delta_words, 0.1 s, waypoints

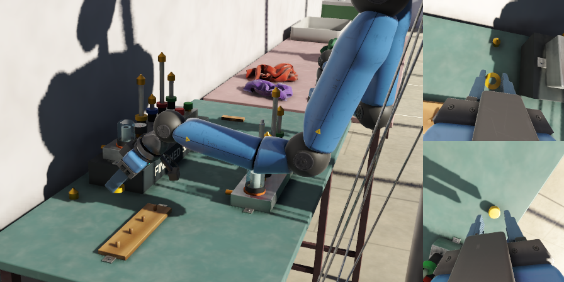R 387 597 1799, -4 99 13, 96 0 27, 46. L -220 588 1257, -61 76 23, 36 0 93, 34. Base. Camera 655, 1 35 94, 100 -3 0

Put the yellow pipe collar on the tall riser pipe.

R right 0 L right 61 up 32 away 33 cw 9 close 13 B500500500
